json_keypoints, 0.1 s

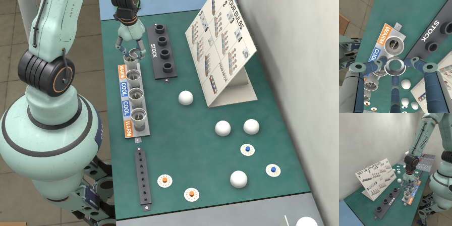R 248 293 136, 5 -1 -100, 100 1 5, 43, tips 0 -31 146, 25 15 146, -26 14 146. Base. Camera 228 -902 1265, 7 62 -78, 99 -14 -2
{"arm": {"points": [241.3, 294.0, 255.6, 216.3, 292.1, 134.0, 279.6, 293.0, 137.5], "thumb": [0.0, -30.5, 146.0], "index": [25.4, 14.6, 146.1], "middle": [-25.7, 14.3, 145.9]}, "base": [0.0, 0.0, 0.000]}

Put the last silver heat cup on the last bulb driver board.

{"arm": {"points": [219.9, 313.8, 238.6, 201.5, 312.7, 117.6, 250.0, 313.4, 119.9], "thumb": [0.0, -22.3, 143.5], "index": [15.2, 8.7, 142.7], "middle": [-15.7, 8.8, 142.6]}}
